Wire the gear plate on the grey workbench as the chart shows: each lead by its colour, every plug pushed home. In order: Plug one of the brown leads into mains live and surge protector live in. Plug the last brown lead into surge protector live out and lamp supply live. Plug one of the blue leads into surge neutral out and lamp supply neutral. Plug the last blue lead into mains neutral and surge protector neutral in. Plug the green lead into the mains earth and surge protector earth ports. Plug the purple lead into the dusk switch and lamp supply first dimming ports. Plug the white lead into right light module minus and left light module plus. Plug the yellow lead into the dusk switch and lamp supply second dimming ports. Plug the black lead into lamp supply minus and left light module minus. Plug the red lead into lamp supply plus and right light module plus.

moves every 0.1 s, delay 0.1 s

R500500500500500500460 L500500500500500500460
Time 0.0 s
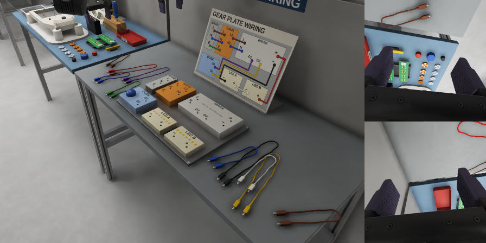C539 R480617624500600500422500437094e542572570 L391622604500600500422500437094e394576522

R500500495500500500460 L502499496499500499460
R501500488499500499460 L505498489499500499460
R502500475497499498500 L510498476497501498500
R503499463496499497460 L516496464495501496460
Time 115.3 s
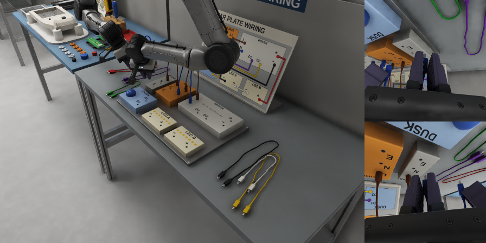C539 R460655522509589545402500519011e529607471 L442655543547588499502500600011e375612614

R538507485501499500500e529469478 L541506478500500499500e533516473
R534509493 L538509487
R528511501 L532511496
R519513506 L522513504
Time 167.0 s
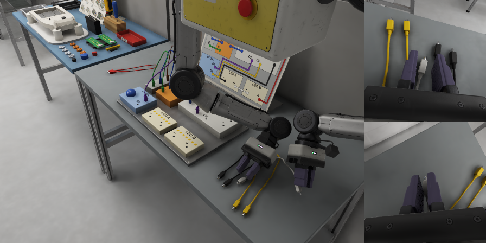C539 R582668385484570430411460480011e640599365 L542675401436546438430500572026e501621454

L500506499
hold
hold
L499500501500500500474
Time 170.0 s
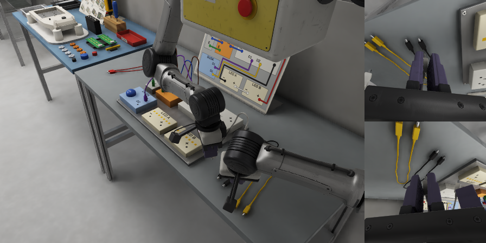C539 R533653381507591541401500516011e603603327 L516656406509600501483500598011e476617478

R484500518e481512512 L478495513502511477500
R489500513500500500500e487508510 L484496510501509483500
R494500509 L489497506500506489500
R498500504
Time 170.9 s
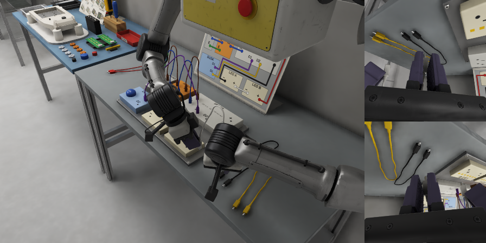C539 R524653390509589545402500518011e593609333 L505653413546589499501500600011e468611493

B500523500
B500538500
R497500504 B500549500
B500554500
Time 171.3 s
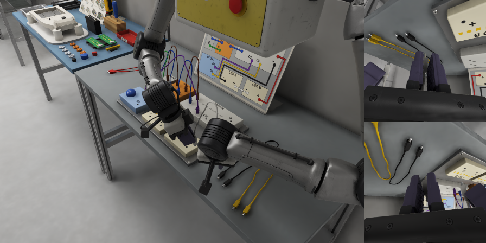C539 R519653396509589545402500518011e588609340 L500653419546589499501500600011e462612500

B500552499
B499545499
B499533500
B501518500
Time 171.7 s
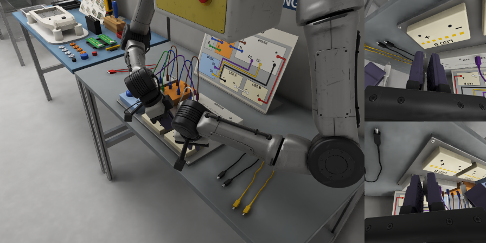C539 R503653415509589545402500519011e573609357 L485653438546589499502500600011e448611518

hold
hold
L500500497
hold
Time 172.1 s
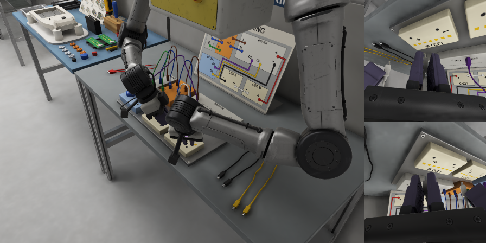C539 R501653418509589545402500519011e570609361 L482653441546589499502500600011e445612522

hold
hold
hold
hold
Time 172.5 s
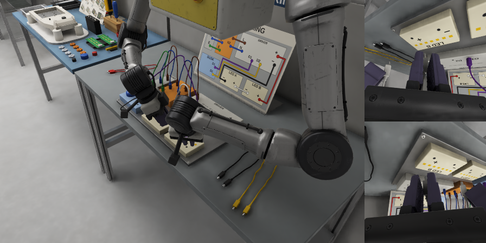C539 R501653418509589545402500519011e570609361 L482653441546589499502500600011e446612521

hold
R495502505 L496502504
R489504511 L490504510
R479507521 L481506520
R471509529e471515524 L474509526e489485526
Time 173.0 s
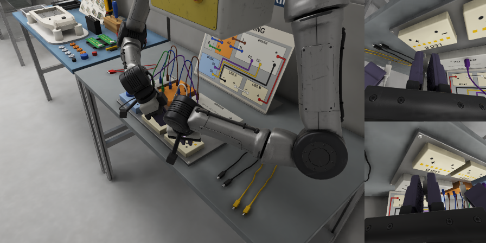C539 R499654420509589545402500519011e568610363 L480654443546589499501500600011e444610523

R468511534e467515530 L472511530e490483529
R471512534e469512529 L476512531e491482528
R481513530e479509525 L486514527e496486524
R494514526 L498515523e501491518
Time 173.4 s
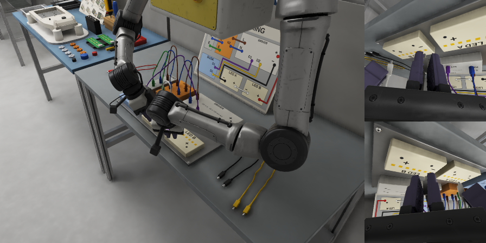C539 R486659434509589545402500519011e554616374 L469658455546589499502500600011e439603535

R505515518 L506514516e505497512
R509514511 L508513509
R506510505 L506510503
R502507501 L502506501
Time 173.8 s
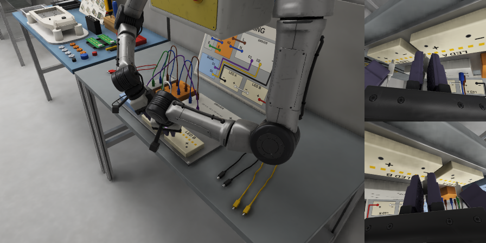C539 R485664442509589545402500519011e552619381 L469664462546589499502500600011e441601541

L500503500
hold
hold
hold
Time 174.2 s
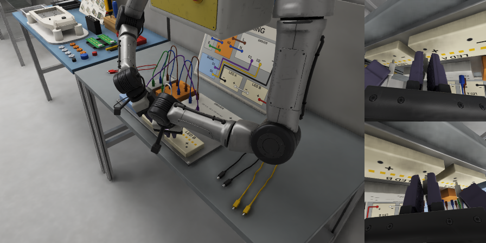C539 R486667443509589545402500519011e553619381 L470666463546589499502500600011e441601541

hold
R501502500 L500501500500499500500
R501504500 L500503500
R501505500 L500505500
R500505500 L500505500
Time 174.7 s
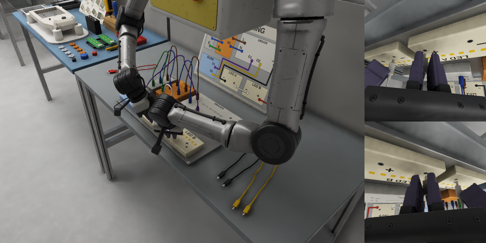C539 R486668443509589545402500518011e553619381 L470667463546589500501500600011e441602541

R500505500 L500505500
R500505500 L499505500
R501505500 L500505500
R501506500 L500505500
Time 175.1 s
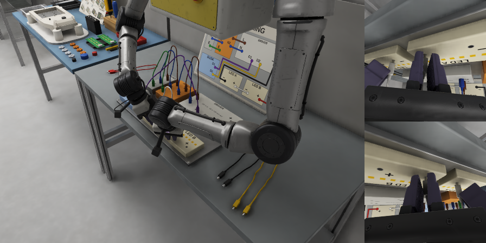C539 R486670443509589545402500519011e553619381 L470669463546589500501500600011e442602540

R501507500500500500500 L500506500
R501508500 L500507500
R501508500 L500508500
R501507500 L500507500
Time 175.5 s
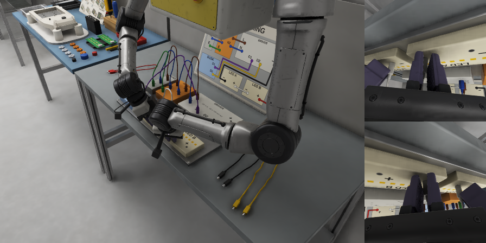C539 R486672443509588546402500519011e553619381 L470671463547588500501500600011e442602540

L500506500
R500500500500500500500 L500500500500500500500
R501500500499500500500 L500500500500500501500
hold
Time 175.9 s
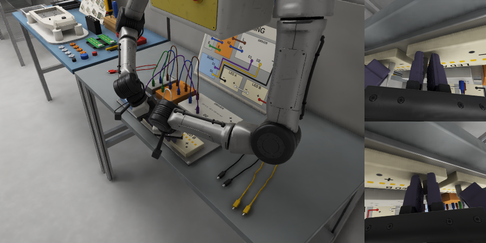C539 R486672443509588547402500519011e553619381 L470671463547588500500500600011e442603539

hold
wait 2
R501500499500500500515 L500500500500500501515
R501500499500500500512 L500500500500500501512
hold
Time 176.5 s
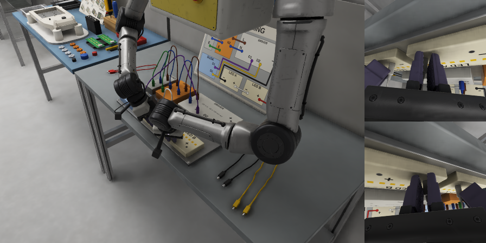C539 R486671443508588546402499518011e553619381 L470671463547589500500500600011e442603539

hold
hold
hold
L500500500
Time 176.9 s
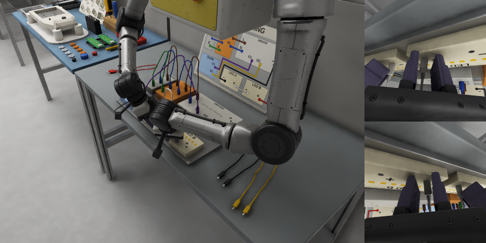C539 R487672443508588546402500519023e553619381 L470671463546589500500500600023e442603540

R499498497 L497498500
R498496493499500500506 L493496500
R497492487 L486492500500500500506
R496487482 L481488500
R496483476498501500500 L479483496500499502500
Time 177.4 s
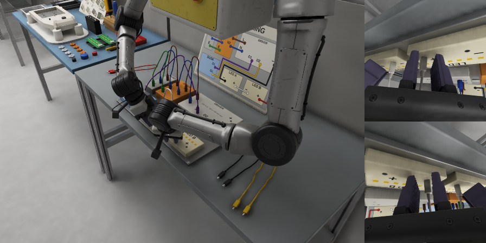C539 R486670440508589545402500519023e553618379 L467669463546589500500500600023e440601540

R496480471495504501500 L480480492500496505497
R498480469490508502497e495491479 L485480484499492510500e491501487
R500482467486512504500e493490480 L492482477499489515500
R502484467483514506500 L499484472498487519507
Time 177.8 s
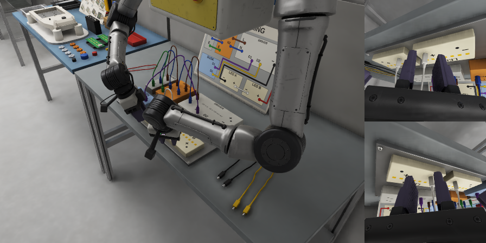C539 R485662429509591540403500523029e551615370 L459662460541591502496500600029e434599537

R503486467481515507507 L501486469497485521500
R504487468480516508500 L502487469495484521500
R504487468481516510500 L502488470494485520500
R505488469483515511500 L502489472494486519500e502509473
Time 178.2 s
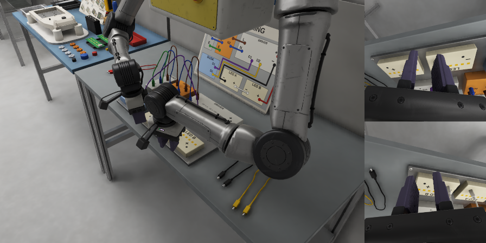C539 R486654413504600508411500546026e549609359 L459654446508600502472501596026e433604524

R505490471485513510500 L502490475493487517500e502507477
R504493479489510507500 L502492482494490512500e500504484
R501495487494507505500 L500495489496493507500e500502491
R500498495497503503500 L500498495498497504500e500500495
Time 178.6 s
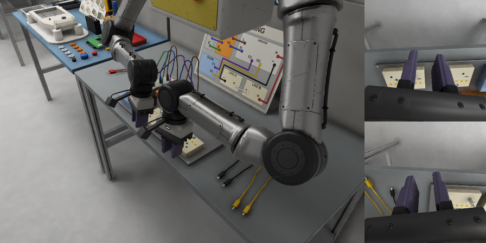C539 R488650401489598486422500563026e552603350 L460650435484598491454500589026e433607514

Le500500498
R500500501 L500500500500500500500
hold
B500499500
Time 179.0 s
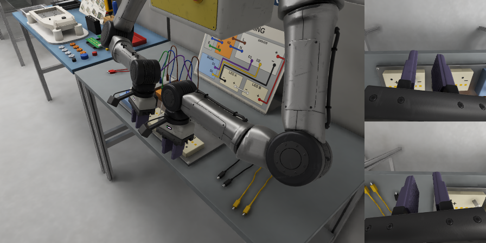C539 R488649399486598484424500565026e552602349 L460649434481598489452500587026e433607513

B500492500
B500478500
R502500497 B500463500
B500452500
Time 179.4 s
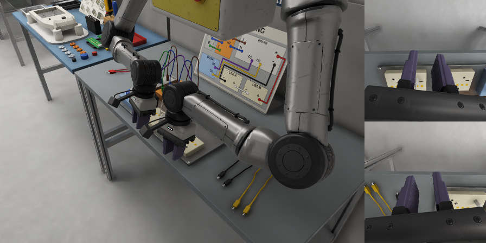C539 R490649397486598484424500565026e555602346 L462649432481598489452500587026e436607509

B500445500
L500500500 B500444500
B500447500
B500455501
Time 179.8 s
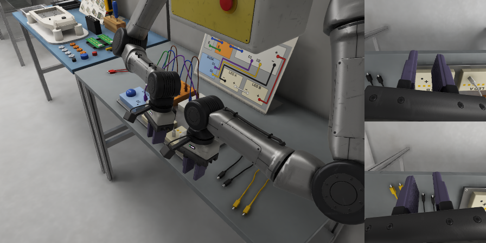C539 R505649378486598484424500565026e569602328 L477649413481598489452501587026e450607492

B500467501
B500482500
hold
hold
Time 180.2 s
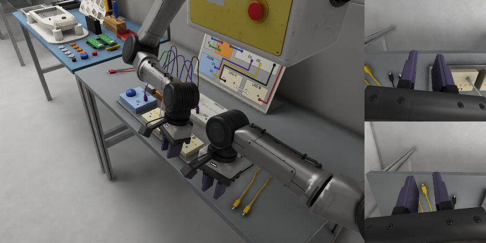C539 R516649365486598484424500565026e579602316 L487649400481598489451501587026e460607479

hold
hold
hold
hold
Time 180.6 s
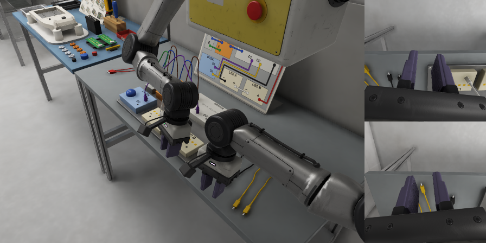C539 R515649367486598484424500565026e579602316 L486649401481598489451500587026e459607480

hold
R506502500497500502500 L505501500499499502500
R515506501494499505500 L511502500498497504500
R527512503490498509500 L521504500496495507500
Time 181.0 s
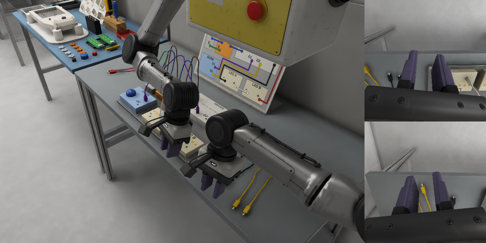C539 R515650366485597482424500565026e580602316 L487649401480597488451500587026e460607480

R536516503485498512500 L528505500494493510500
R542518503483497514500 L534507501492492513500
R544518504482497515500 L537508501490491514500
R543519504482498514500 L538509501490490514500e524512498
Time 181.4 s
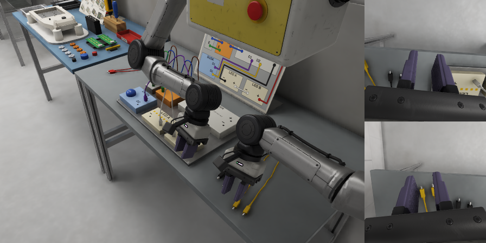C539 R530656368470588462422500562026e592604320 L498652401468592477443500582026e466611478

R539520503483498513500 L537508501489490513500
R534521502486498511500 L534507501489491511500
R528519502490498508500 L530506500491493510500
R519515501493499505500 L521505500493495507500
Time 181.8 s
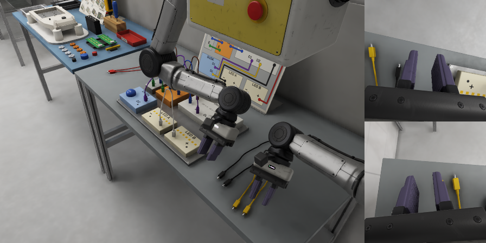C539 R548665369457568441420500559026e602607327 L515655402456579458431500573026e475615477

R512510500496500503500 L513504500496496504500
R504505500 L505502500498498502500
L501500500
R500500500
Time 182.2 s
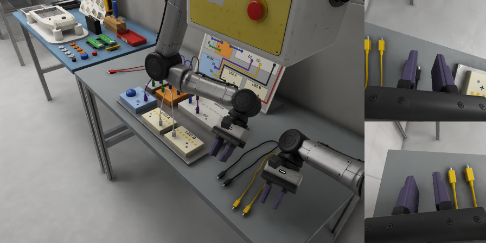C539 R554670370453562437419500559026e605608330 L521657402452572449427500568026e479617476

hold
hold
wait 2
L499501500
hold
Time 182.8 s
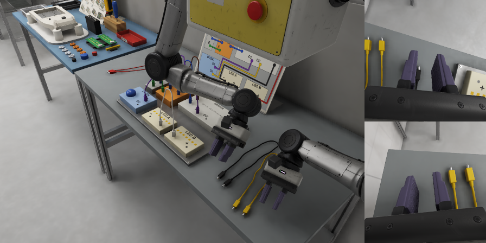C539 R554670370454562437419500559026e605608330 L521657402452572449427500569026e479617476

hold
hold
R495501502497500501500
R489502504495500503500e495508511
R481504509493500505500
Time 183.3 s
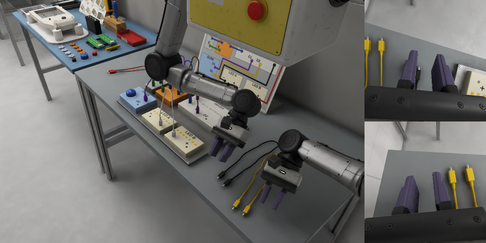C539 R554670370453561436419500559026e604609331 L521657402452572449427500569026e479617476

R476506511491501507500
R477508509492501506500
R483509505494500504500
R491510501497500502500
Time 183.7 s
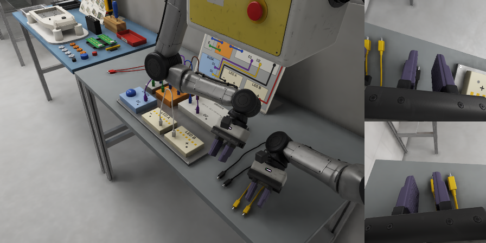C539 R544672374448548430420500560026e598614339 L521657402452572449427500569026e479617476

R497511500
R500508499
R500505500
hold
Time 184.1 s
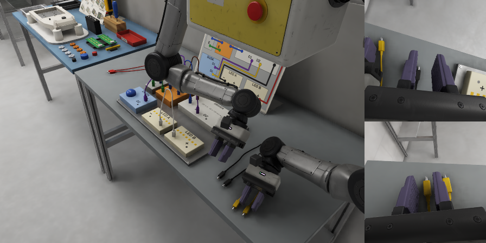C539 R541677374447545428420501560026e595616342 L521657402452572449427500569026e479617476

hold
R500500500500500500474
hold
hold
hold
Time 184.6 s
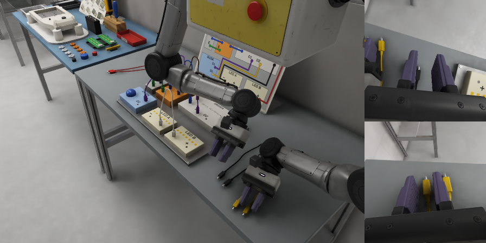C539 R541677374447545428420501560023e595616342 L521657402452572449427500569026e479617476

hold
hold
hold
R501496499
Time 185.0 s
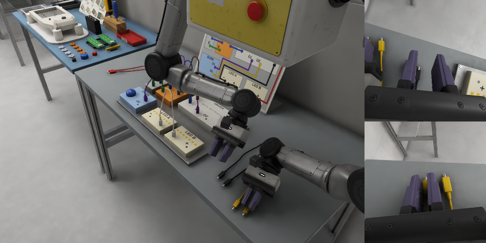C539 R541677374447545428420501560011e595616342 L521657402452572449427500569026e479617476

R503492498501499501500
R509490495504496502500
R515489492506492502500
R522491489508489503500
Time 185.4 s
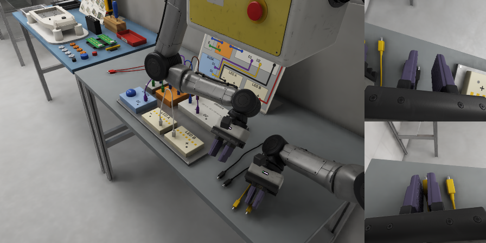C539 R543674373448547428418498557011e597615340 L521657402452572449427500569026e479617476

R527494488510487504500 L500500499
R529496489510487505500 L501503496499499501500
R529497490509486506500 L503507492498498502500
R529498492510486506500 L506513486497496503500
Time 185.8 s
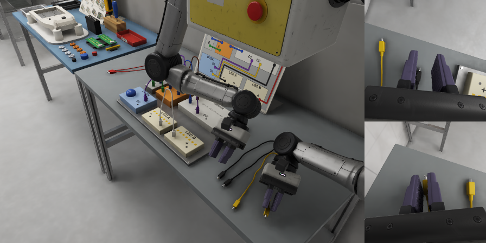C539 R556671368460555427409484538011e607611336 L521658401452571448427500568026e479617476

R529498493510486506500 L508518480496494504500
R528498494508486506500 L509520477495494504500
R526498496507487505500 L508520479495494503500
R519499498505491504500 L506515485497495503500
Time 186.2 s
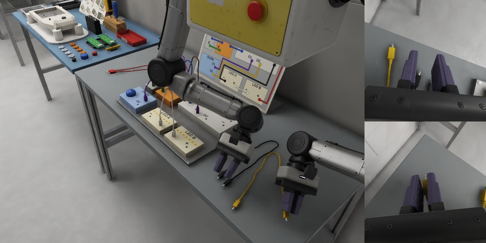C539 R568670365470562427405471514011e617607334 L525666392453564440421500562026e482619469

R512499498503494503500 L504509490498497502500
L502504495
R501500500
hold
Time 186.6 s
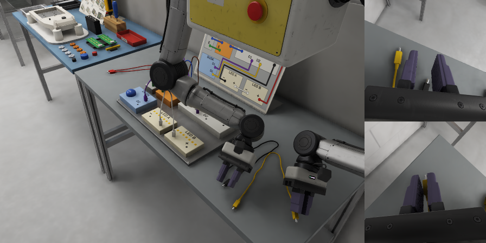C539 R573670364474564428406468506011e621604334 L526669388454562436419500559026e484619465

L500500500500499500500
L500500500
L500500500
L503501497498500501500
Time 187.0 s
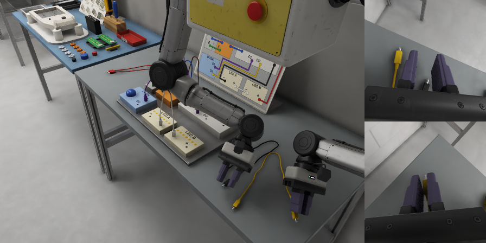C539 R573670364474564428406468506011e621604334 L526669388454562436418500558026e484619465

L508503492495500503500
L515505486493500505500
L519506481491500506500
L516507483492500506500
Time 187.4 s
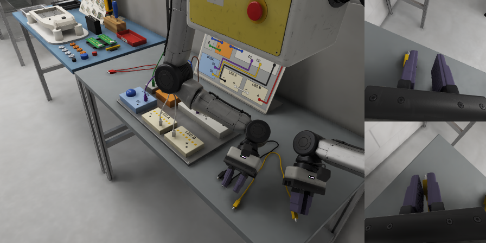C539 R573670364474564428406468506011e621604334 L531671384451553431419500558026e489620461

L511509488494500504500
R500500501501500501500 L505511493497500502500
L501511497
R500500500500500500500 L499508499
